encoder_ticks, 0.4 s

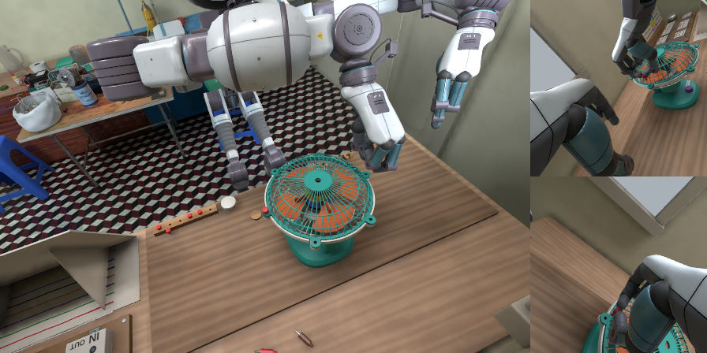R joints 148 14 -97 86 76 -85 72, 823 113 1030, -5 -10 -99, 100 -2 -5, 0, tips 24 43 133, 27 70 135, 9 55 79. L joints 149 67 -96 98 112 -57 -16, 782 320 1061, 12 -12 -99, -70 70 -17, 38, tips 22 -18 153, 22 -98 155, 9 -54 92. Torso joints 271. Base. Camera 1143 -180 1454, -67 14 -73, 35 93 -13
3730,2204,947,3029,2915,1085,2866,0,24,43,133,27,70,135,9,55,79,3741,2810,951,3163,3325,1396,1871,38,22,-18,153,22,-98,155,9,-54,92,271,0,0,2048

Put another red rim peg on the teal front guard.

3721,2207,939,3039,2902,1097,2881,0,25,51,130,29,62,132,9,55,79,3741,2810,952,3162,3326,1396,1870,38,22,-18,153,22,-98,155,9,-54,93,271,0,0,2048
